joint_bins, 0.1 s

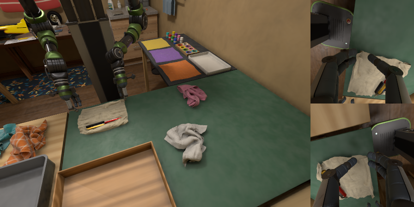R joints -13 -33 113 -15 -41 -151, 309 -177 46, 2 7 -100, -99 12 -1, 25, tips 0 -21 145, 12 20 147, -12 20 147. L joints -38 -27 110 -33 -54 -118, 312 91 46, 3 -8 -100, 99 15 2, 25, tips 0 22 145, 12 -20 147, -12 -21 146. Torso joints 737. Base. Camera 986 84 600, -69 21 -70, 32 95 -4

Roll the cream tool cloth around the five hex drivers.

138 129 128 141 125 115 51 128 128 128 128 128 128 128 128 128 136 127 129 138 133 118 52 128 128 128 128 128 128 128 128 128 128 128 128 128
